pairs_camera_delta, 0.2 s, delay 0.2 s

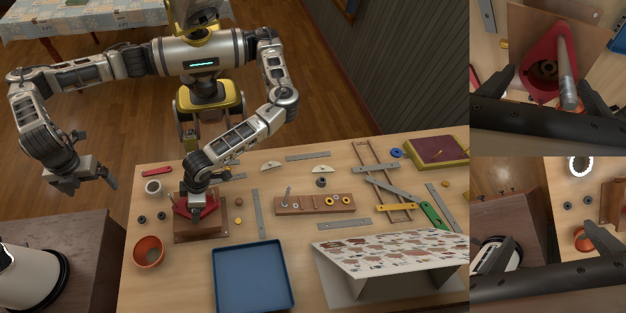R -395 89 698, 4 57 82, 99 -15 5, 110. L -122 145 769, -17 58 79, 12 81 -57, 100. Base. Camera 827, -4 -57 -82

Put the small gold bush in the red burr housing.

R: position x=+0 y=+0 z=+0 | L: position x=+12 y=-51 z=-71 rotation rx=+0.0 ry=+0.3 rz=-0.3 | base forward=+0 left=+0 turn_left=+0.0
